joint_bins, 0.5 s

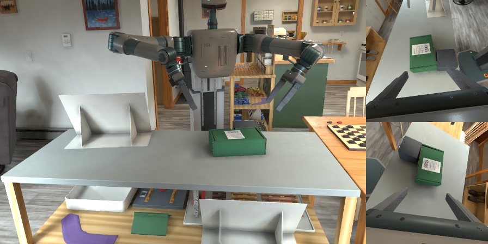R joints 105 56 -110 104 -77 53 -41, 651 -259 1030, 24 39 -89, 97 -13 21, 128. L joints 86 32 -84 71 116 -75 117, 717 107 1028, -8 -57 -82, -99 14 1, 128. Torso joints 742. Base. Camera 1948 -521 1401, -94 15 -32, 17 98 -4

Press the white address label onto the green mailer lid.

done
